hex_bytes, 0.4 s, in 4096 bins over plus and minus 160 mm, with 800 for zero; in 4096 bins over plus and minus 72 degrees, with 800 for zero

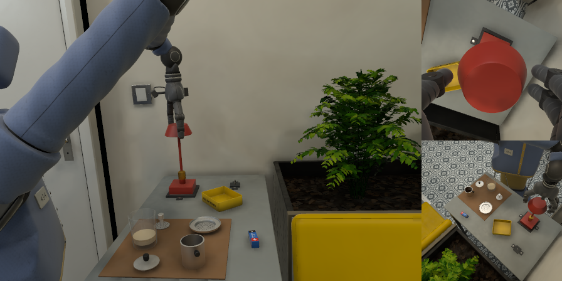R -135 210 1158, 1 100 1, -25 -1 97, 111, tips 0 -67 177, 15 66 178, -15 66 178. Base. Camera 1279, -1 22 98, 100 6 0

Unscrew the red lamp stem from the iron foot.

8177FC806800800ADB68F80089D8008007667FF8007537FE800800800
